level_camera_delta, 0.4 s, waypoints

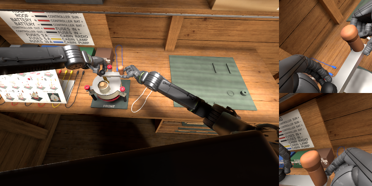R -92 514 411, -86 50 3, 4 0 100, 9, tips 13 25 104, 13 55 105, 5 38 52, -9 36 47, -18 35 43. L -194 493 410, -1 100 -2, -36 -2 -93, 26, tips 13 -20 105, 20 -58 106, 6 -59 106, -8 -34 53, -18 -33 47. Base. Camera 1568, 0 87 50, 100 0 0

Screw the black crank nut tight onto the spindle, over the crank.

R500500500500500500491t504531485i506469485m500500500r500500500l500500500 L499499503502403501491t500495500i500506500m499505500r500500503l501500504 B500500500
